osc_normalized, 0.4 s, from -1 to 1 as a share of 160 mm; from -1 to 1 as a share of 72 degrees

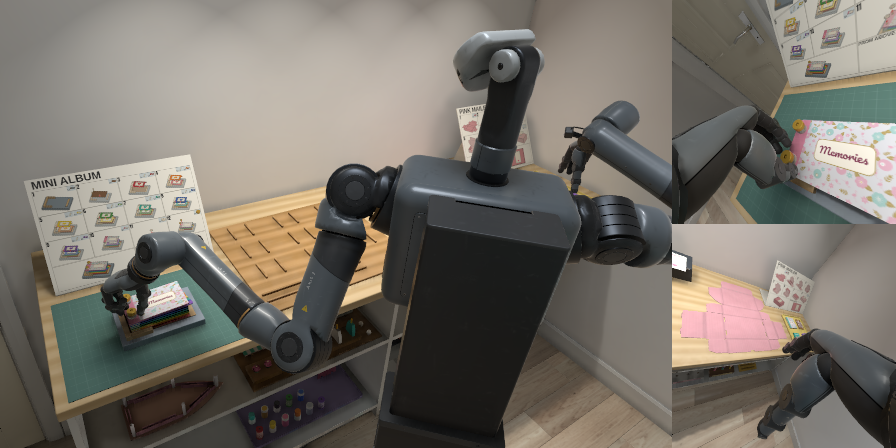R 538 -282 338, 0 0 -100, 100 0 0, 96, tips 17 -13 122, 29 106 123, 6 107 125, -18 107 121. L 10 698 84, 0 0 -100, 4 -100 0, 25, tips 17 -26 124, 25 -67 125, 6 -67 124, -13 -40 67. Base. Camera -700 115 847, 84 15 -52, 21 -97 7

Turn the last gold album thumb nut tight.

[0.000, 0.000, 0.000, 0.000, 0.000, 0.000, -1.00, 0.000, 0.000, 0.000, 0.000, 0.000, 0.000, 0.000, 0.000, 0.000, 0.000, 0.000, 0.000, -0.007, -0.002, 0.000, 0.001, -0.010, 0.669, 0.49, 0.000, 0.000, 0.000, 0.000, 0.000, 0.000, 0.000, 0.000, 0.000, 0.000, 0.000, 0.000, 0.000, 0.000, 0.000]
